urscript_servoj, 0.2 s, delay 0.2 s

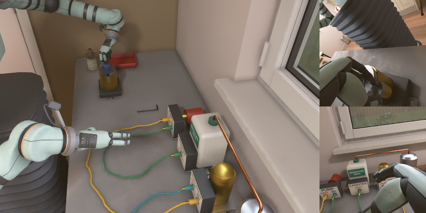R joints -13 39 1 138 50 -59 87, 383 -240 245, 36 70 -62, 89 -45 2, 81, tips 13 -10 103, 18 89 104, 3 90 105. L joints 34 63 -42 75 140 -108 -80, 391 374 114, 0 0 -100, 52 85 0, 0, tips 14 -31 90, 16 -48 92, 5 -38 52. Torso joints 310. Base. Camera 404 -759 751, 16 76 -63, 98 -21 1
servoj([-0.2353, 0.6744, 0.0169, 2.4057, 0.8704, -1.0317, 1.5254]) # right
rq_move(0) # right
set_thumb([0.013, -0.010, 0.103]) # right
set_index([0.018, 0.089, 0.104]) # right
set_middle([0.003, 0.090, 0.105]) # right
servoj([0.5973, 1.0912, -0.7295, 1.3014, 2.4490, -1.8804, -1.3882]) # left
rq_move(255) # left
set_thumb([0.014, -0.031, 0.090]) # left
set_index([0.016, -0.048, 0.092]) # left
set_middle([0.005, -0.038, 0.052]) # left
set_torso([0.310])
set_base([0.000, 0.000, 0.0000])

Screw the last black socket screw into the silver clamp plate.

servoj([-0.2382, 0.6751, 0.0185, 2.4090, 0.8711, -1.0309, 1.5254]) # right
servoj([0.7816, 0.9949, -0.9279, 1.2737, 2.4685, -2.3300, -1.6947]) # left
set_thumb([0.016, -0.039, 0.086]) # left
set_index([0.017, -0.040, 0.087]) # left
set_base([0.000, 0.000, -0.0002])
